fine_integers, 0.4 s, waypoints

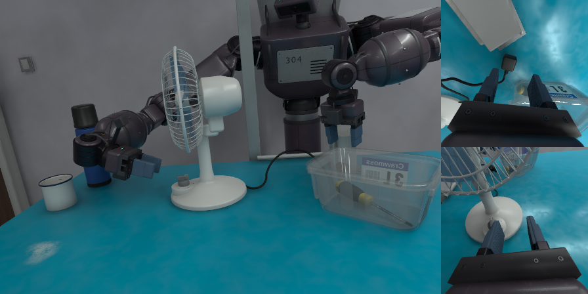R 743 -438 863, 0 95 -32, 99 4 12, 44. L 611 53 868, -8 9 -99, 65 76 2, 56. Camera 1473 -136 1113, -95 -16 -27, -14 98 -11
74341,-43820,86287,-13709,-15560,-11176,4437,61083,5344,86783,-10487,-28418,-884,5562

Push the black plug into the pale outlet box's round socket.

74347,-43827,86314,-13709,-15562,-11177,4438,60449,4625,83315,-12106,-27667,-927,5562
